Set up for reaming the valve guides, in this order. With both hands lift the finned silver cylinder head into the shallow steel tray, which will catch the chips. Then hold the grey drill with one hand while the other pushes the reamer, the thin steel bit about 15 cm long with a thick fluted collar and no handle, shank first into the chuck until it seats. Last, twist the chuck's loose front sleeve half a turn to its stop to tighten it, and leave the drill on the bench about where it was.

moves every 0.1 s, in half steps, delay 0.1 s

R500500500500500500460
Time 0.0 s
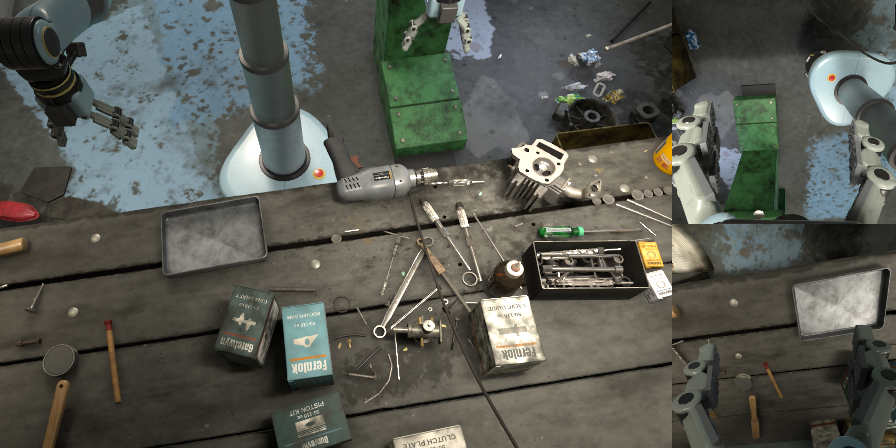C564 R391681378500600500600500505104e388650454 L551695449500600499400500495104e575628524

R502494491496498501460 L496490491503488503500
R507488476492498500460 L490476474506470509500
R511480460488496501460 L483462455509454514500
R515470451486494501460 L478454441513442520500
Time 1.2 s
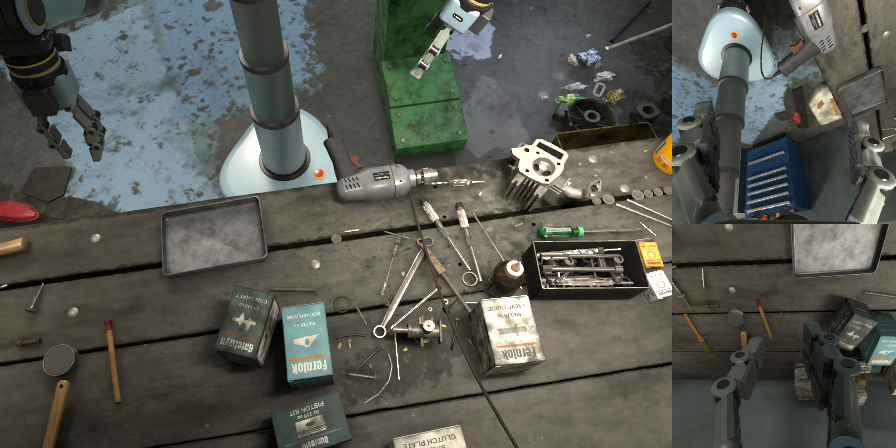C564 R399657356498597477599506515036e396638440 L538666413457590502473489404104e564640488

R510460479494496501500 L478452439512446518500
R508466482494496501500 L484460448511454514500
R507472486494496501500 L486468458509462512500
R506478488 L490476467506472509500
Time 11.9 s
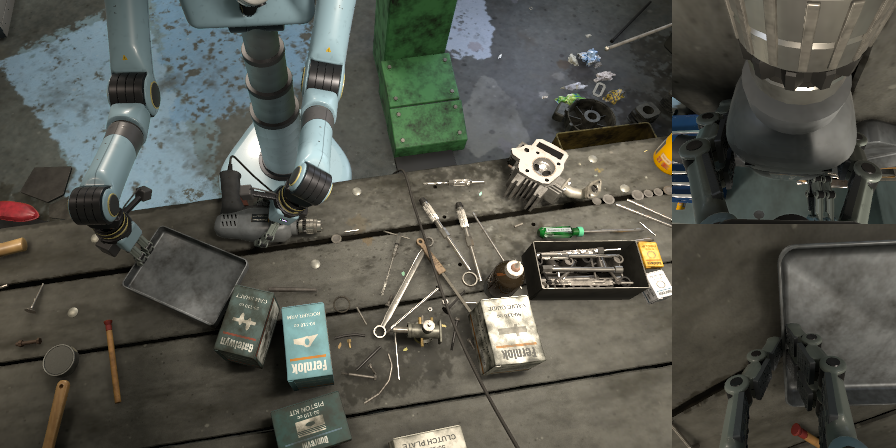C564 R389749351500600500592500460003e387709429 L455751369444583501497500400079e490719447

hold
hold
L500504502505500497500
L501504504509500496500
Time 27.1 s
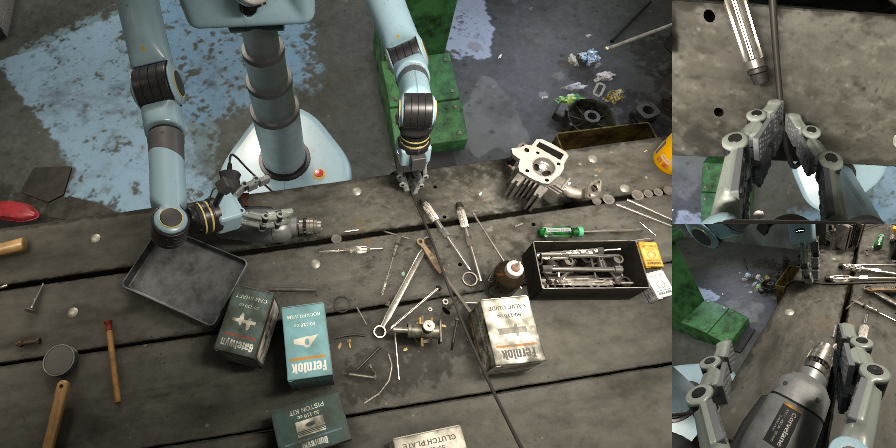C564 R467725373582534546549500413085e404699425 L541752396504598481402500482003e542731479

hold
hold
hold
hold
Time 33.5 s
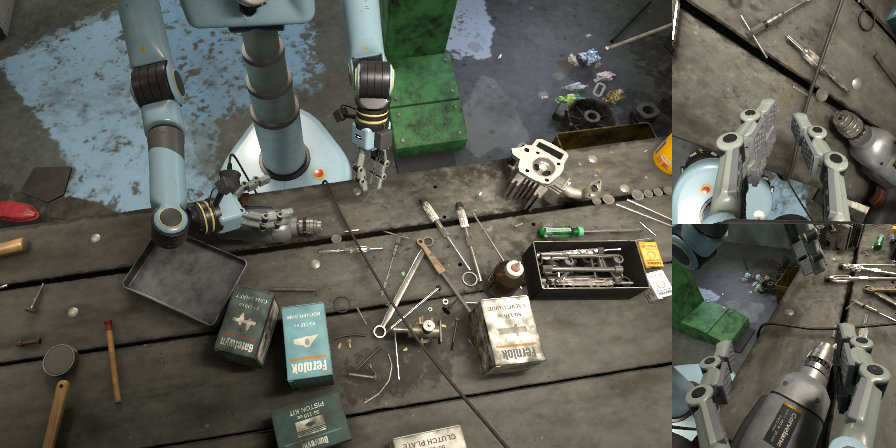C564 R467725373582534546549500413085e404699425 L521729384500588452431465437015e528733470

L611484509506448509540
L610488513506450509540
L608490516508452508540
L609490518508452508540
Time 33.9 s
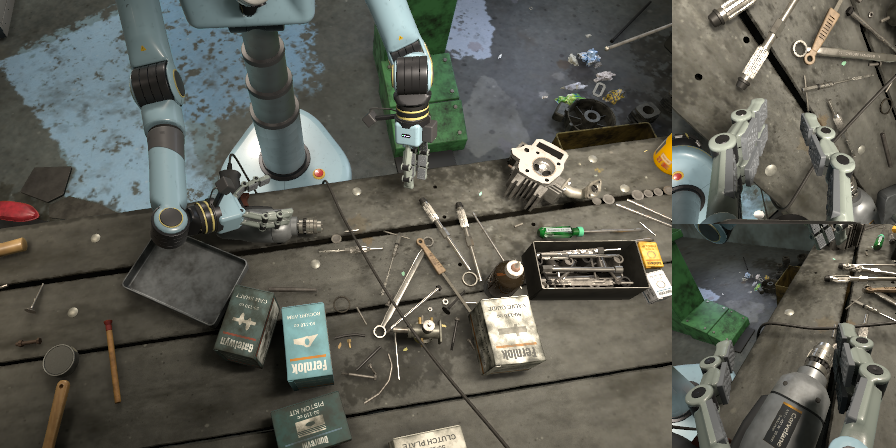C564 R467725373582534546549500413085e404699425 L542726386510590457458464417039e546726472

L609490520510452508540
L608492522510454508538
L606492524510454508500
L605492527510454508500
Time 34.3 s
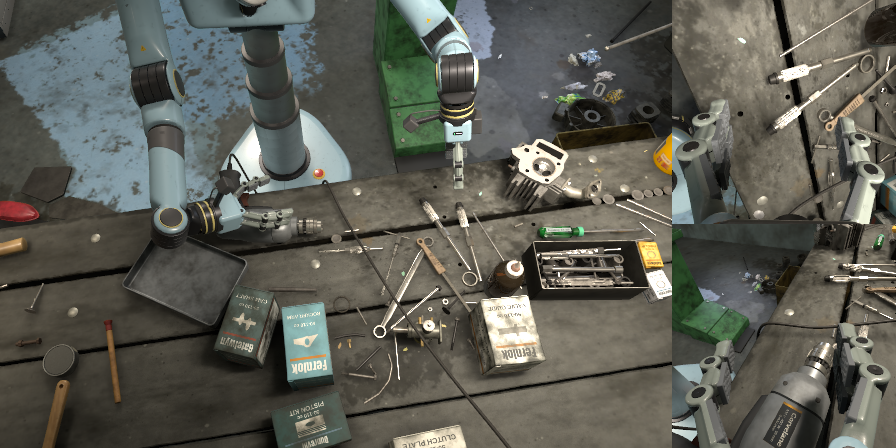C564 R467725373582534546549500413085e404699425 L569724391517594470497470405102e568710476

L605492529510454508500
L604492531510452508500
L603494536512452507500
L599498536512452507500
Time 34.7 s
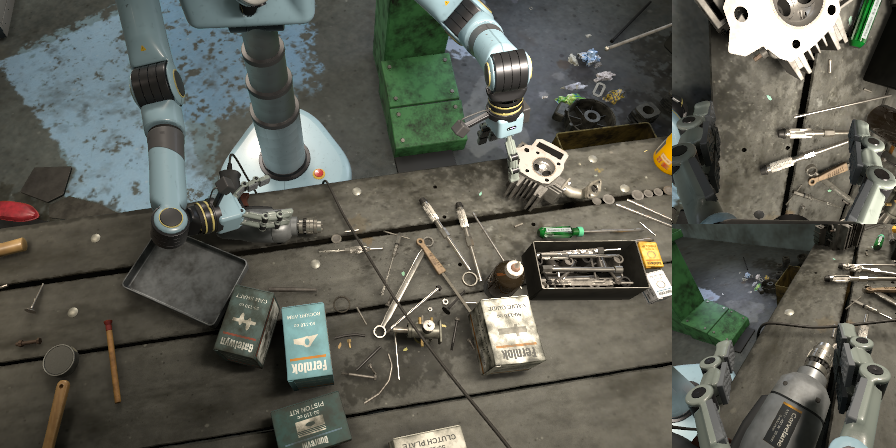C564 R467725373582534546549500413085e404699425 L589723396518597483529478407104e575702478

L595500537514452507500
L586502535514456507500
L573502530512462506500
L557502526511470504500
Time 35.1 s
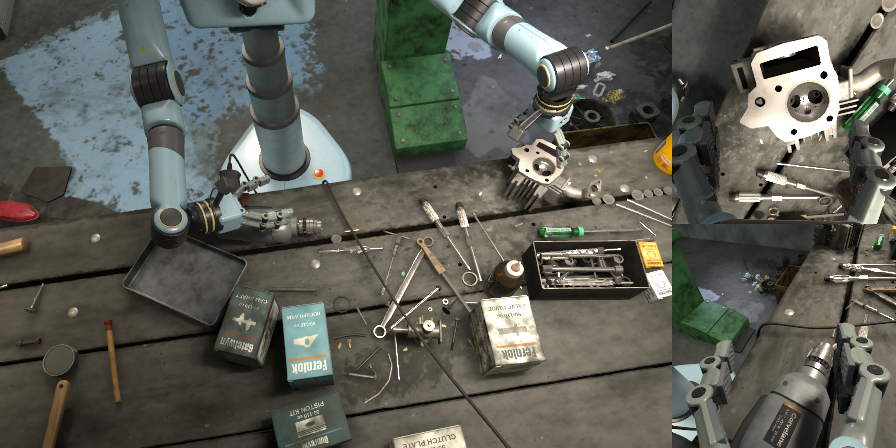C564 R467725373582534546549500413085e404699425 L612723405514599500564491424104e578694474

L542502521509476502500
L526502513506484501500
L510502506
hold
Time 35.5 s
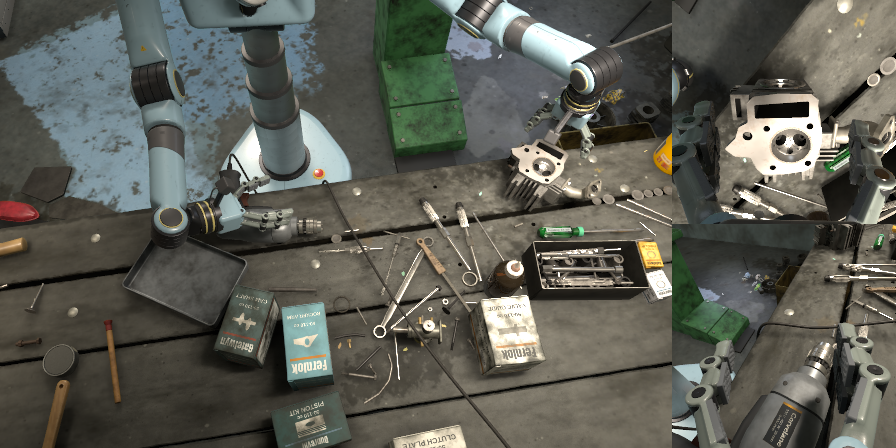C564 R467725373582534546549500413085e404699425 L620724409510599507575497434104e578691471

hold
hold
L500520502504498501500
L501542504506498501500
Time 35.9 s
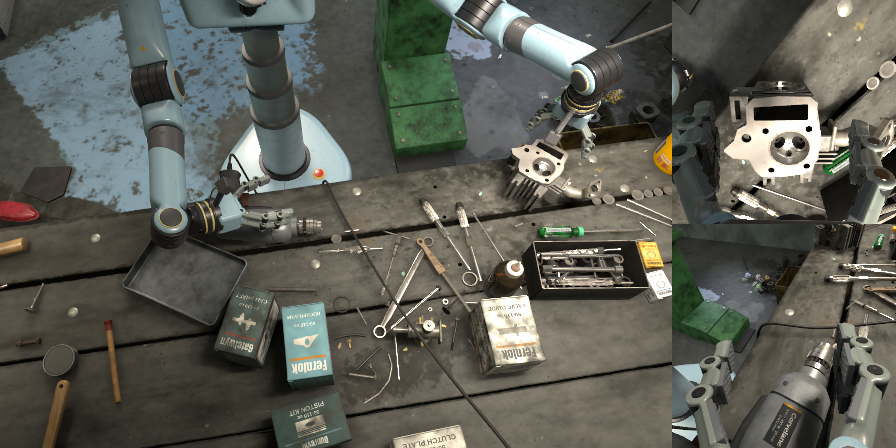C564 R467725373582534546549500413085e404699425 L620724409511599507575497434104e577692471

L501552504506498501500
L501548506
L501538504
L503528503
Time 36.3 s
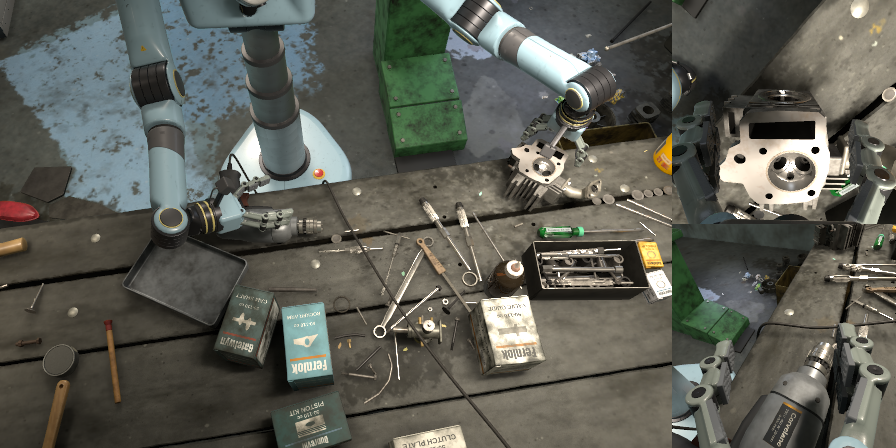C564 R467725373582534546549500413085e404699425 L621735410510599512576500436104e575695470

L501516504
L500504502
L500498500500500500500
L500496500500500500460
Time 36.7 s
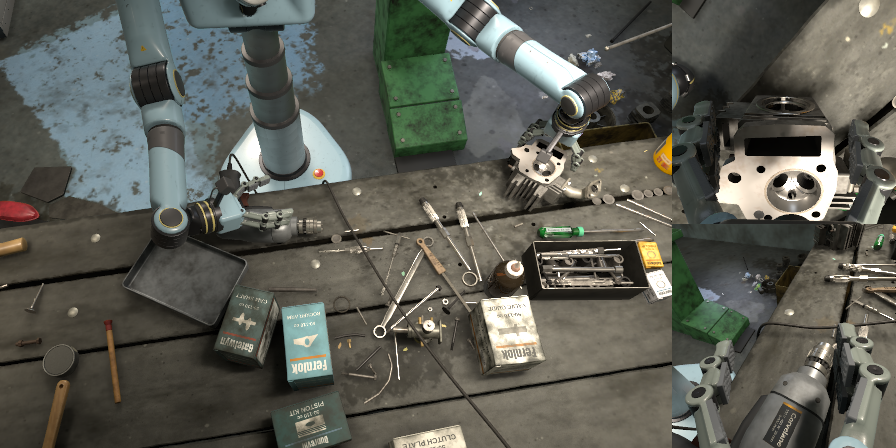C564 R467725373582534546549500413085e404699425 L621738410510599512576500435104e575696471

L500498500500500500460
L500498502500500500460
L499500502500500500460
L498498500500500500460
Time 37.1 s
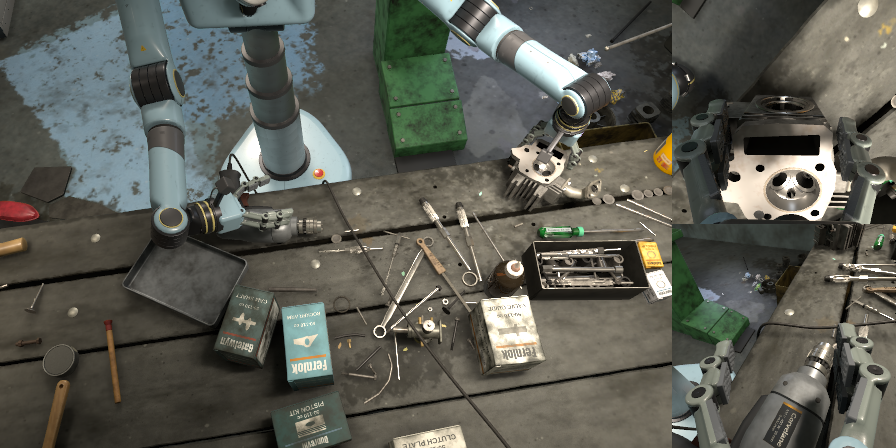C564 R467725373582534546549500413085e404699425 L621738410510599512576500435080e575696470

L500498500500500500490
L500498500500500500490
L500498500500500500490
L500496500
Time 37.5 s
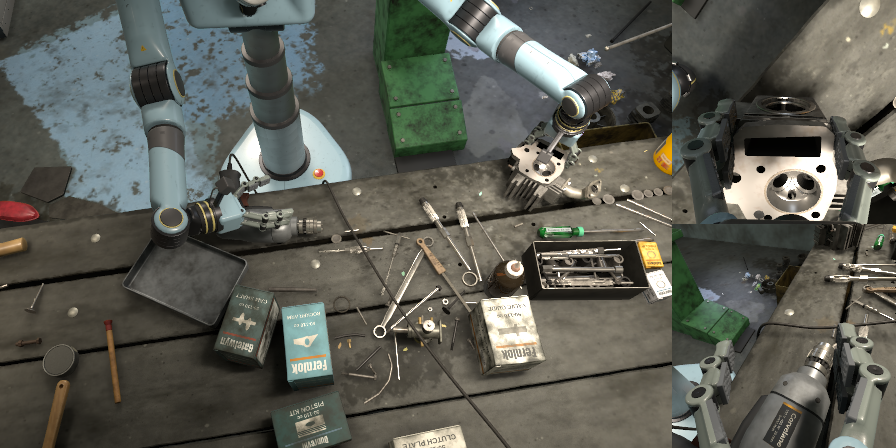C564 R467725373582534546549500413085e404699425 L621738410509599512576501435079e575696470

hold
hold
L498494500500500500500
hold
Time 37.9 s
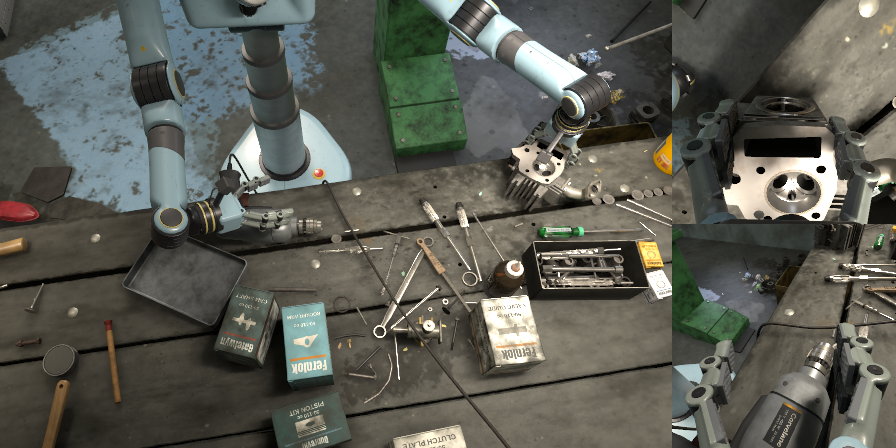C564 R467725373582534546549500413085e404699425 L621739410510599512576500435079e575696470

hold
L500496500500508500500
L502496500500518500500
L504496501500526500500
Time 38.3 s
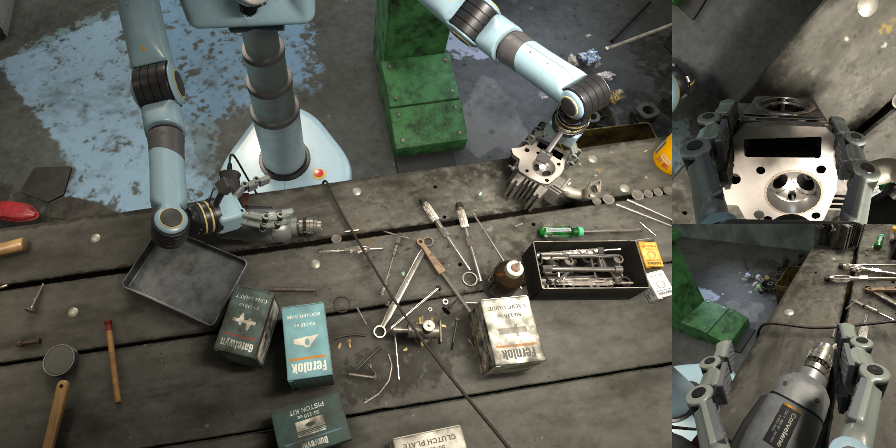C564 R467725373582534546549500413085e404699425 L621739410511599512575500434079e575696470

L504494501500532500500
L504494501500534500500
L504494501500536500500
L504494499500536500500
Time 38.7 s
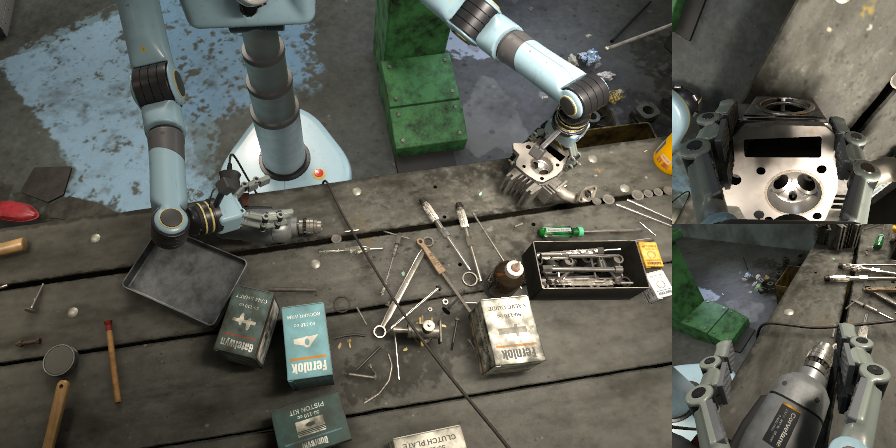C564 R467725373582534546549500413085e404699425 L623739409514599509557500418079e576697472

L503494497500534500500
L501494498500534500500
L499494496500536500500
L499494496500536500500
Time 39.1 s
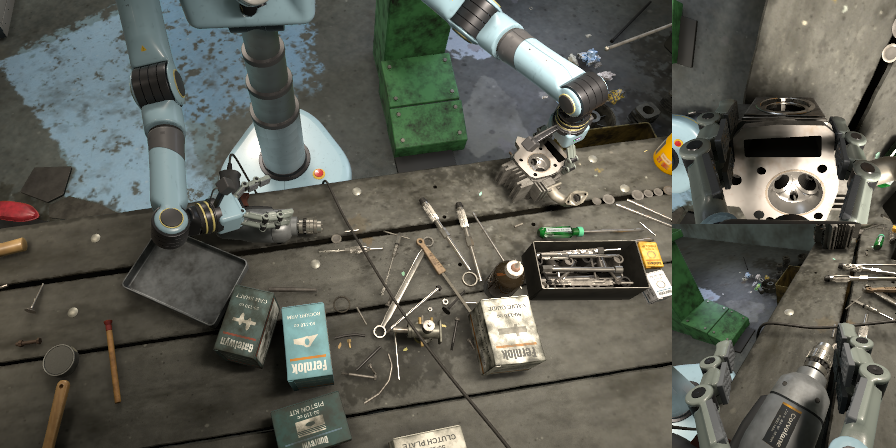C564 R467725373582534546549500413085e404699425 L624739408516599506534500406079e576697474

L499494496500534498500
L497494497500534498500
L497494495500536500500
L495494495500536500500
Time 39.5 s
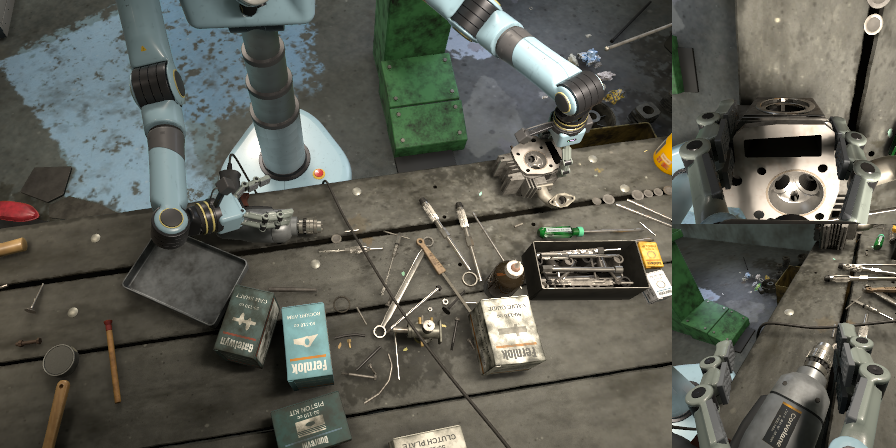C564 R467725373582534546549500413085e404699425 L624739407518598502509500400079e577697475

L493494496500536500500
L493494496500534500500
L493494496500534500500
L490494494498534500500
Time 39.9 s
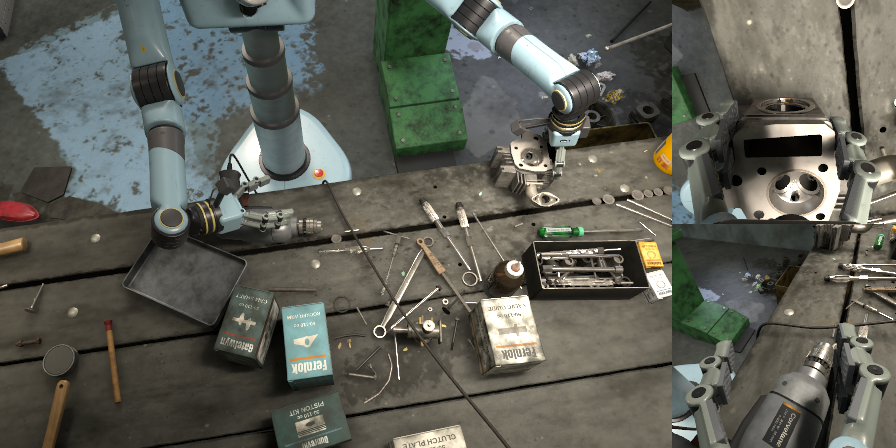C564 R467725373582534546549500413085e404699425 L623739405519598498486501401079e577697477

L488494493498536500500
L488494494500536498500
L486494495498534499500
L485494495498534500500
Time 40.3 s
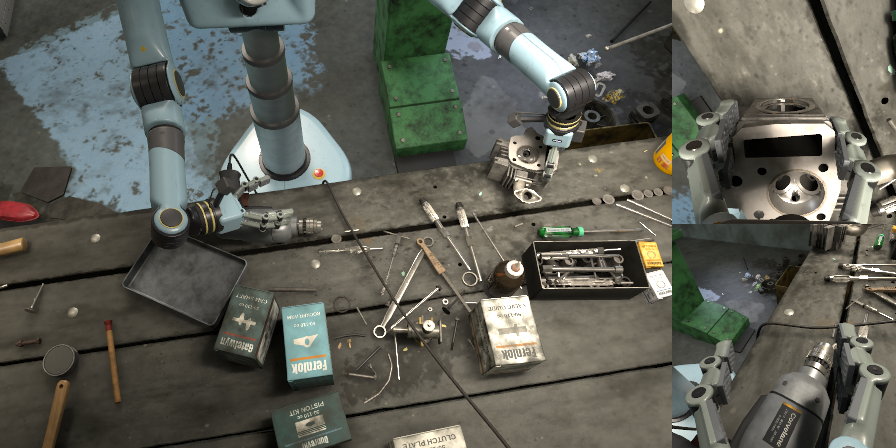C564 R467725373582534546549500413085e404699425 L620739403519598493461500408079e578698479

L485494495500534500500
L483494496500534500500
L481494496500534500500
L481494498498534500500
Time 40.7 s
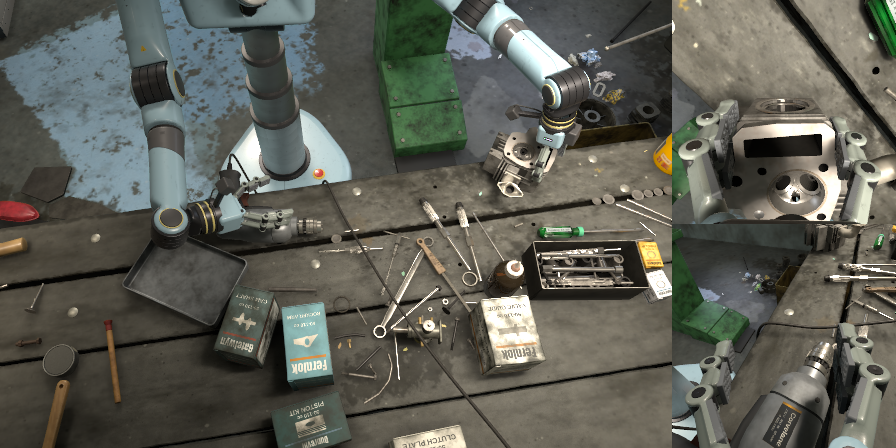C564 R467725373582534546549500413085e404699425 L617739402517598488439500421079e579698482

L479496497498534500500
L477496497498534500500
L475496500498534499500
L475498500498534499500
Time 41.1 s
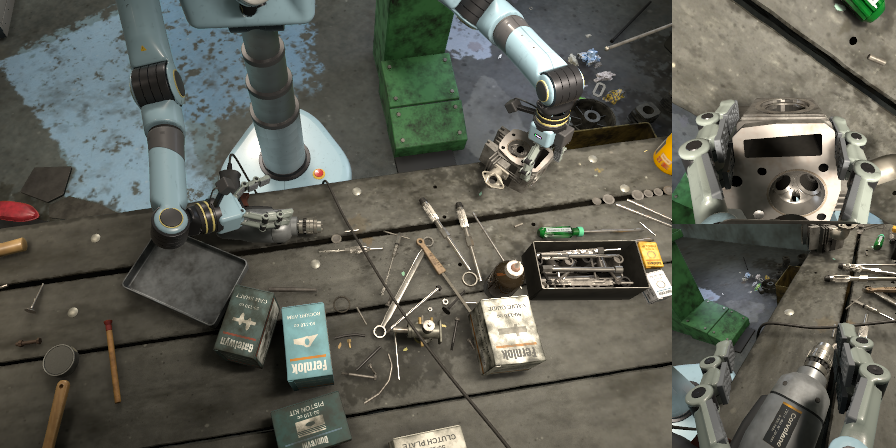C564 R467725373582534546549500413085e404699425 L613738400514598483421500439079e580697485

L474498502500534500500
L470498503500534500500
L468500503498534500500
L462502505498534500500
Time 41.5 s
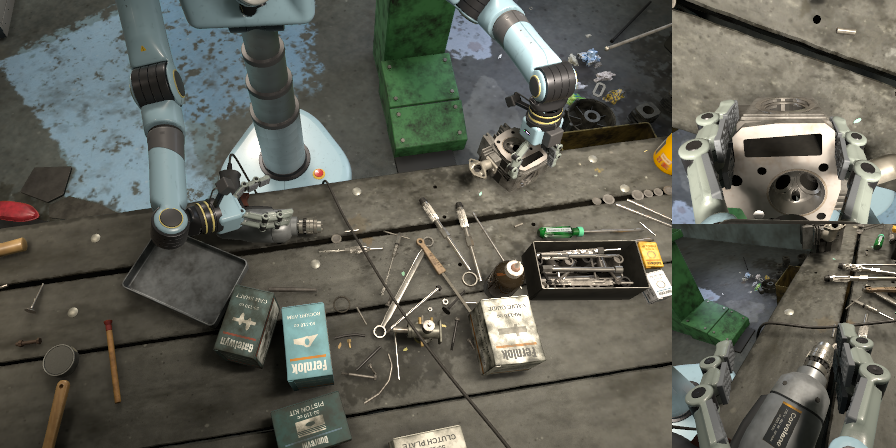C564 R467725373582534546549500413085e404699425 L607738400509597477407500464080e582695490

L453502503496530499500
L431500496496520501500
L409500490496508501500
L398498485496500501500
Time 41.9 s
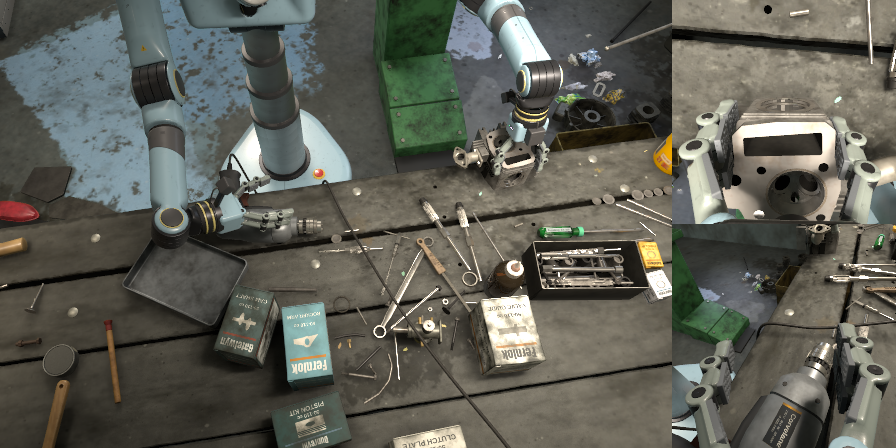C564 R467725374582534546549500413085e404699425 L598738399506596473402501482079e582695493

L395498483494498501500
L397496483494498501500
L400496484495498503500
L397496483495498503500
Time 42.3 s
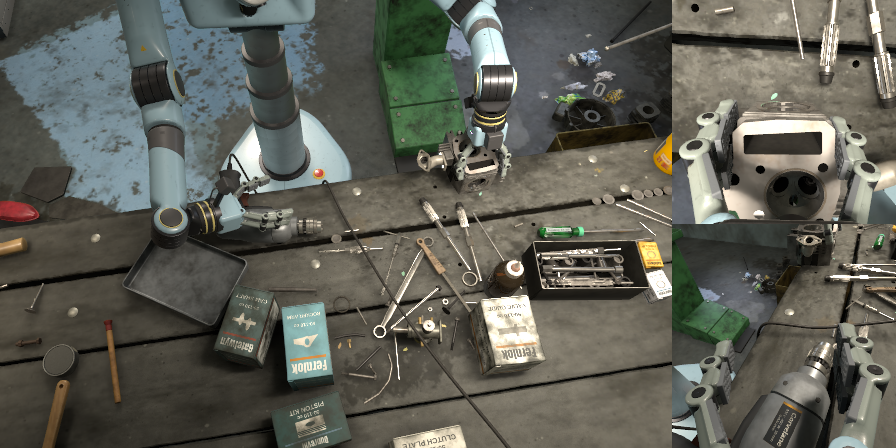C564 R467725373582534546549500413085e404699425 L577738396507595470402502482079e576706490

L398496485494498501500
L398494485
L397492483497498503500
L397490483495496503500
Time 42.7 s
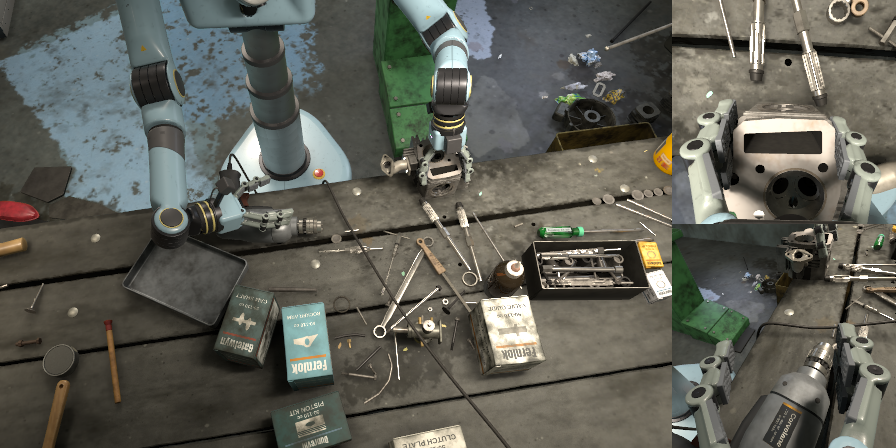C564 R467725373582534546549500413085e404699425 L553738392508594467402502482079e555724480

L397488483495494503500
L399488480497492503500
L401492472499492502500
L408494458499494502500
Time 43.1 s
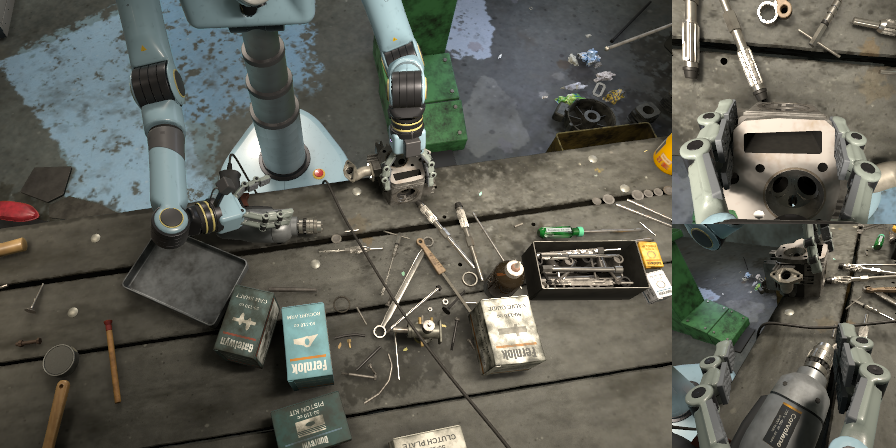C564 R467725373582534546549500413085e404699425 L535737389509593464402501479079e535732473

L416496450499494502500
L425498452497494505500
L433504458
L446500471497496503500
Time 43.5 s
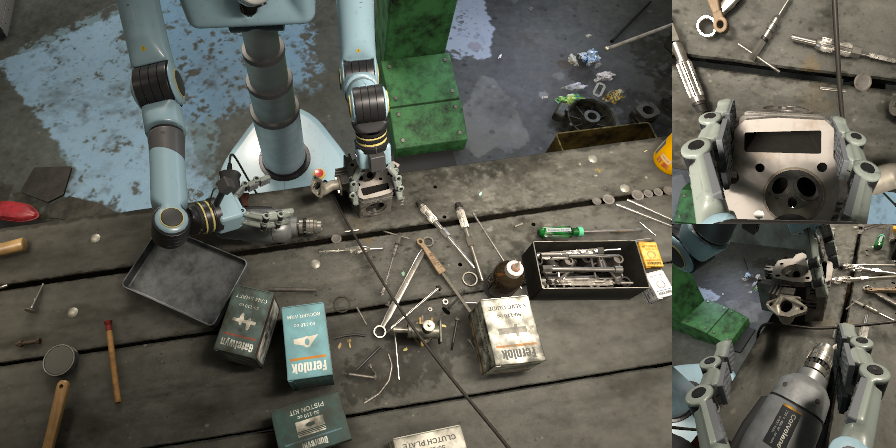C564 R467725373582534546549500413085e404699425 L517737378511593464403502476080e505732462

L455500484
L471502490
hold
hold
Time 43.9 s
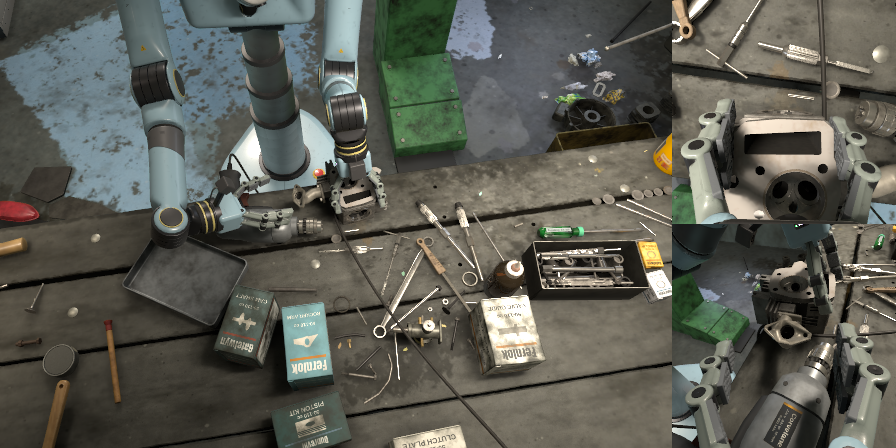C564 R467725374582534546549500413085e404699425 L510737376511592463403502475079e498732462

hold
hold
hold
hold
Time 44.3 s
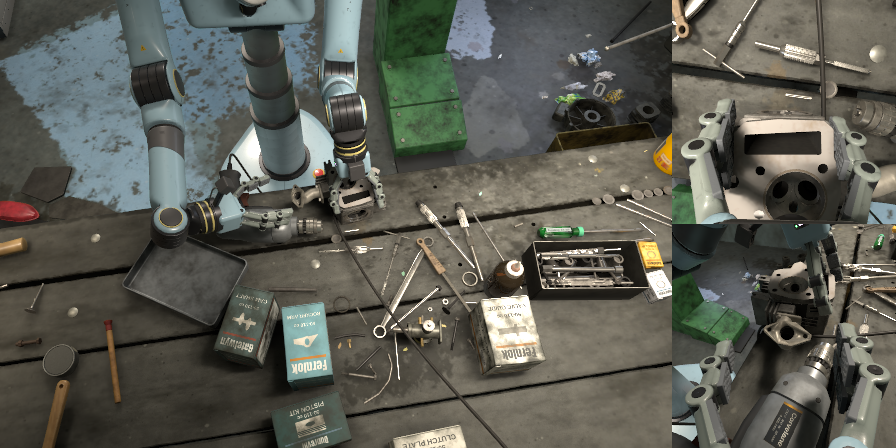C564 R467725374582534546549500413085e404699425 L510738376511592463403501475079e498732461

hold
hold
hold
hold
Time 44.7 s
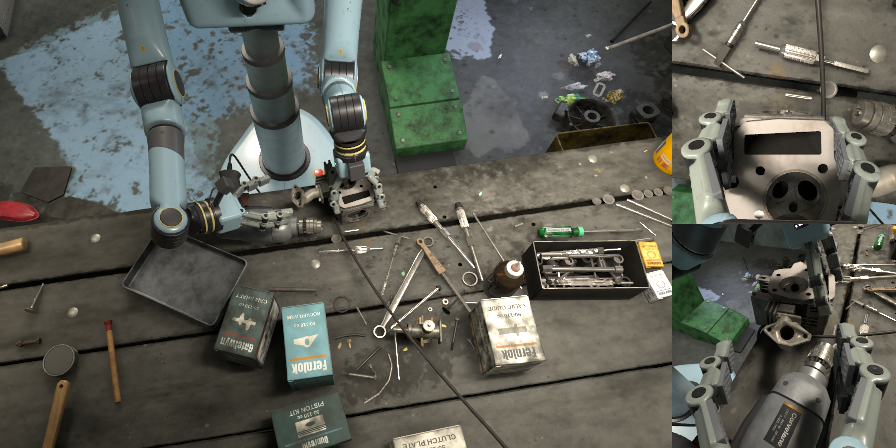C564 R467725374582534546549500413085e404699425 L510738376511592463403501475079e498732461

hold
L500500500500500500500
hold
hold
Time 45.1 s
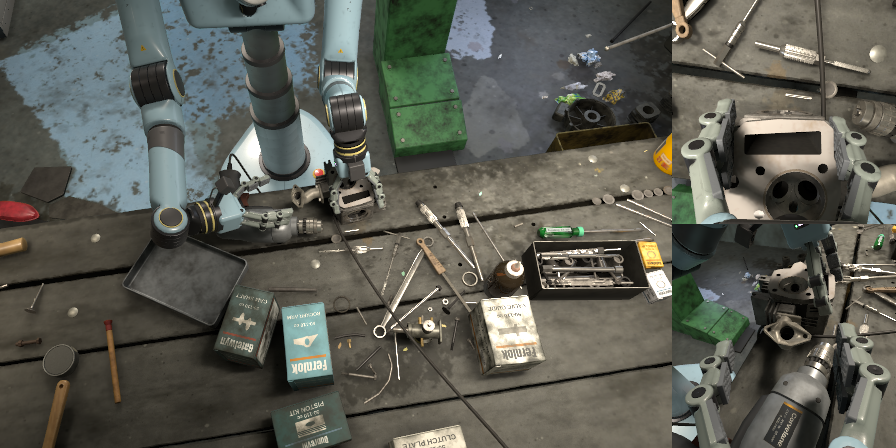C564 R467725373582534546549500413085e404699425 L510737376511592463403501475079e498732462

hold
L500500500500500500521
hold
hold
hold
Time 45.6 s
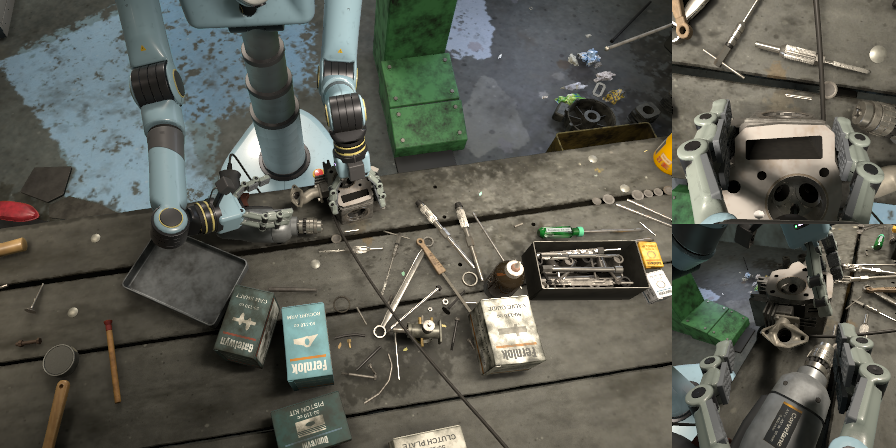C564 R467725373582534546549500413085e404699425 L510738375511592463403501475097e498732462

L500496500
L498476500499500502500
L498450499
L507428496489510490500
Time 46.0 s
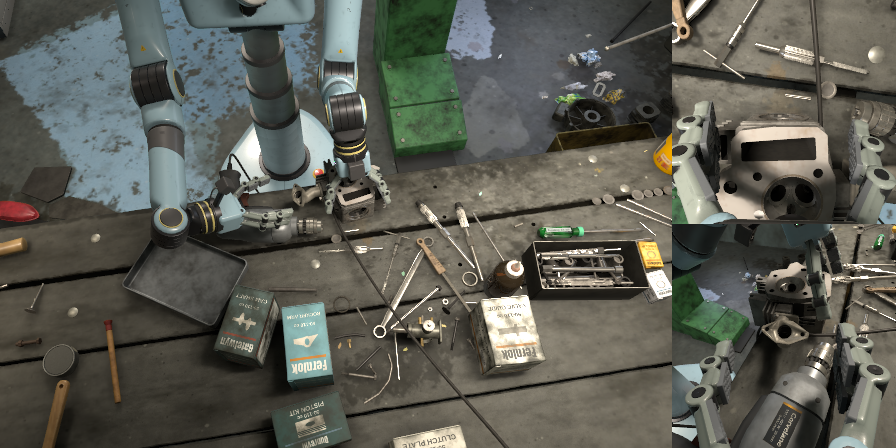C564 R467725373582534546549500413085e404699425 L509734375510592462403500475104e498730459

L521420493479524478500
L541432490473534471500
L563454487471540466500
L579480486471542462500
